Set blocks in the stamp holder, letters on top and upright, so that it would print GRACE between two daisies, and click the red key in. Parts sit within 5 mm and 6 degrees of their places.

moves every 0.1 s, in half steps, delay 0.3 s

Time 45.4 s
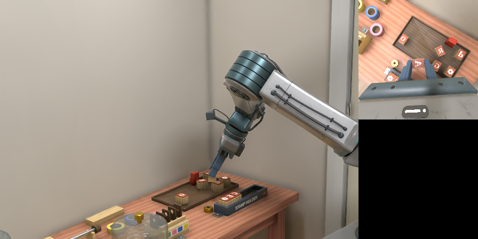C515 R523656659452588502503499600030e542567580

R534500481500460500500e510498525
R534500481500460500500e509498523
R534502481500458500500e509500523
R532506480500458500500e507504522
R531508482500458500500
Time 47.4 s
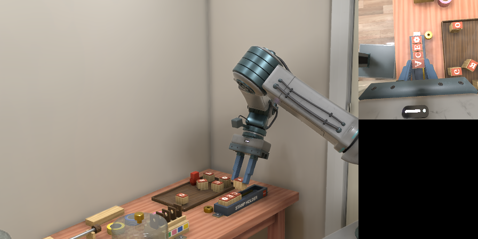C515 R541660649468588464426500567030e546568593

R501518498
R501514498
R499512497
R497512498
R498510499
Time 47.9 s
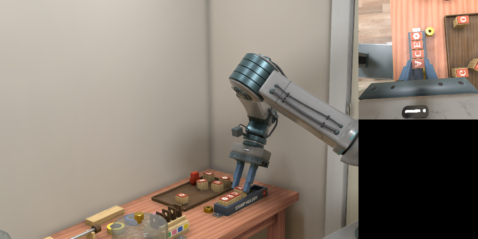C515 R541666649468588465426500567030e544572594

hold
R500502500
hold
hold
R500500500500500500511
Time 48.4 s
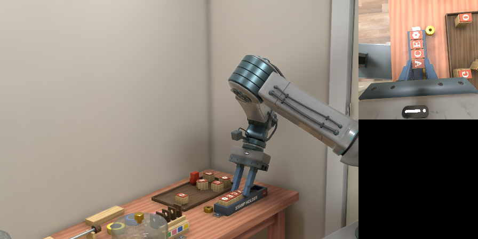C515 R541668648468588465426500567030e544573595

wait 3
R500496500
R500488500
R500480500
R500472500
R499470502500506500500
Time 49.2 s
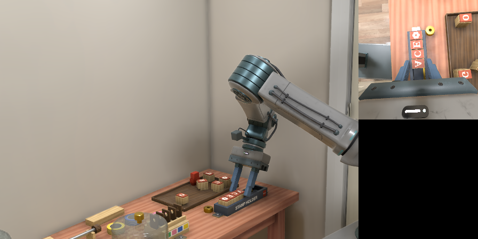C515 R541667648468588465426500567041e544572594

R497468505499514502500
R492472509498524503500e505486492
R487476513497534505500e504488493
R483486515496540507500e503492495
R483492518496542507500
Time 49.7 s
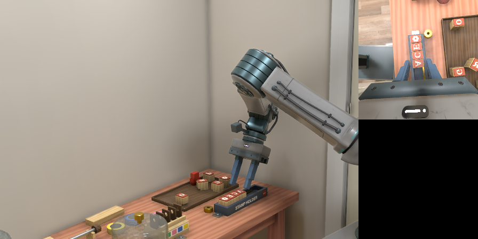C515 R540660649465587466431500572041e546567592

R482496520496540507500
R481498521496540507500
R481500521498540506500
R481500521498542506500e497496486
R481500518498542506500e495498482
